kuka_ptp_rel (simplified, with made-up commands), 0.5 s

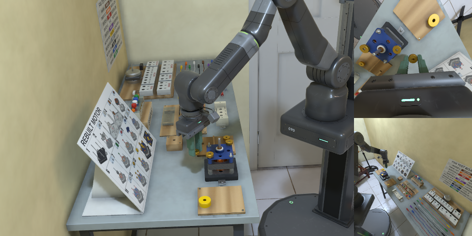R joints 9 47 74 0 59 -104, 610 -151 131, 0 0 -100, 100 9 0, 24. Torso joints 492. Base. Camera 1355 616 826, -58 -66 -47, -71 70 -9

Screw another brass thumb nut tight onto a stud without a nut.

PTP_REL {A1 3.53, A2 -8.35, A3 9.72, A4 0.10, A5 -1.57, A6 -40.61}
GRIP(17.3)
